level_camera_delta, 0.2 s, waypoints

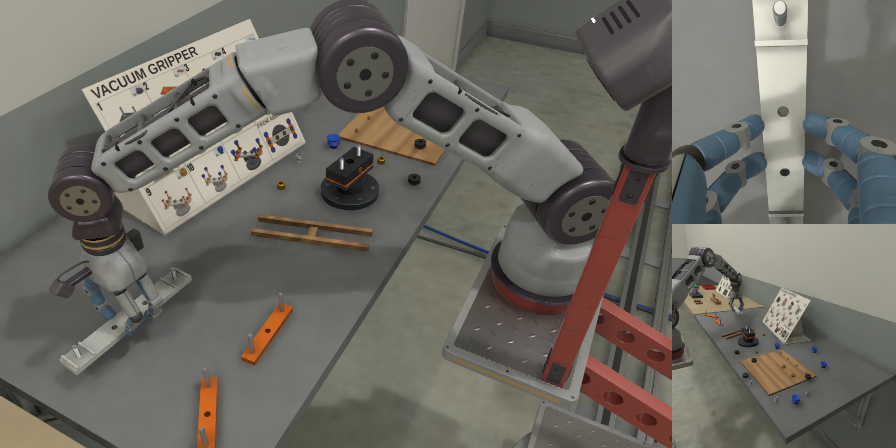R -321 691 598, 0 100 0, -83 0 56, 31, tips 18 -23 146, 18 24 146, -18 24 146, -18 -23 146. Base. Camera 750, 0 65 76, 100 0 0

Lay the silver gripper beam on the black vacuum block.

R506497506500500500485t500512496i500482494m500482494r500516495 B500500500
